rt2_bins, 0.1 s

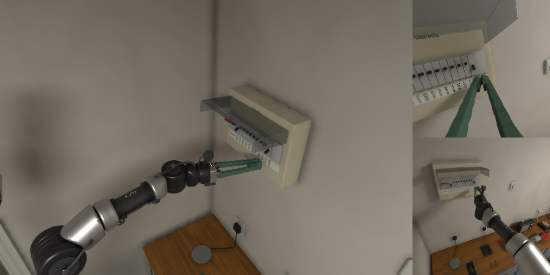R 712 26 1536, 96 -28 -1, -28 -96 0, 0. Camera 233 -470 2064, 43 72 -54, 86 -51 0

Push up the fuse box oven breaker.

0 134 128 129 128 128 128 255
